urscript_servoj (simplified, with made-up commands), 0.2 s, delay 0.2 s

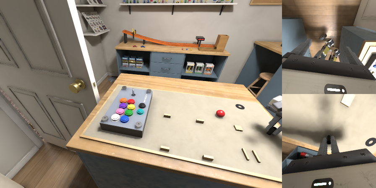R joints 74 112 -88 96 95 -77 -111, 223 -606 38, 0 0 -100, 100 7 0, 13. L joints 113 95 -82 133 -70 113 -92, 250 359 195, 0 0 -100, 71 -70 0, 110. Torso joints 389. Base. Camera 122 -29 418, 76 -27 -59, -34 -94 0
right: servoj([1.2927, 1.9580, -1.5303, 1.6709, 1.6517, -1.3458, -1.9373])
right: rq_move(226)
left: servoj([1.9748, 1.6602, -1.4381, 2.3218, -1.2148, 1.9768, -1.6143])
left: rq_move(0)
set_torso([0.389])
set_base([0.000, 0.000, 0.0000])

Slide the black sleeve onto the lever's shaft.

right: servoj([1.3001, 1.9712, -1.4709, 1.6802, 1.6563, -1.4117, -1.9359])
right: rq_move(234)
left: servoj([1.9778, 1.6585, -1.4348, 2.3188, -1.2105, 1.9816, -1.6136])
set_torso([0.387])
set_base([0.000, 0.000, 0.0003])
